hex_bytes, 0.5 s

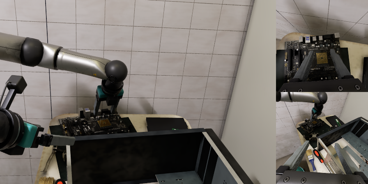R -154 402 562, 33 57 76, 92 1 -40, 80. L -76 580 976, -18 88 45, 93 -1 38, 52. Camera 636, 4 45 89, 100 -8 0

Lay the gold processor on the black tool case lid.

8008008008008008000007BB7EB84E8167F27EF5B0
